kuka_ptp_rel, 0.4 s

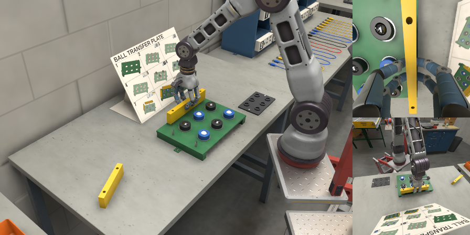R joints 26 21 115 0 43 12, 730 -207 85, 0 0 -100, 79 -62 0, 13, tips 18 -14 146, 18 15 146, -18 15 146, -18 -14 146. Torso joints 362. Base. Camera 751 1018 892, 1 -81 -58, -100 -2 1

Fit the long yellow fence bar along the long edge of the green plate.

PTP_REL {A1 0.02, A2 0.79, A3 0.29, A4 0.00, A5 -1.08, A6 -0.03}
GRIP(0.0)
